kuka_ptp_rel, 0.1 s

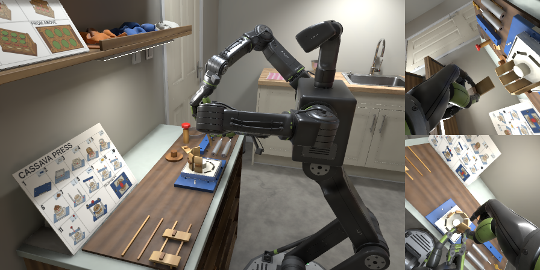R joints 134 13 -121 98 112 -58 59, 454 5 279, -25 -6 -97, 93 25 -25, 12, tips 15 27 124, 16 66 126, 7 43 74, -10 40 66, -21 39 59. L joints 96 15 -117 138 0 -96 31, 420 -4 218, 94 25 -25, -25 97 1, 10, tips 15 -30 124, 16 -64 125, 7 -45 63, -10 -43 56, -22 -41 51. Torso joints 432. Base. Camera 161 1078 699, 25 -88 -40, -96 -27 0

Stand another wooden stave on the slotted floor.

R: PTP_REL {A1 -0.04, A2 -0.01, A3 -0.20, A4 0.28, A5 -0.23, A6 0.22, A7 0.51}
R: GRIP(12.5)
L: GRIP(0.0)
